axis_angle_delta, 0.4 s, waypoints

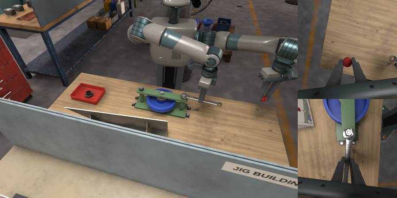R 524 201 131, -4 0 -100, -95 30 4, 18. L 526 482 184, 0 0 -100, 28 -96 0, 29. Base. Camera 1251 54 813, -70 -13 -70, -17 99 -1

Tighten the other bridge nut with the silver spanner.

right position: 0.1 -0.1 0.1; rotation: -0.04 -0.47 0.88 5.0; gripper: 0.0
left position: 0.2 0.0 -0.1; rotation: -0.16 0.55 -0.82 0.5; gripper: 1.9
base: 0.0 0.0 0.0
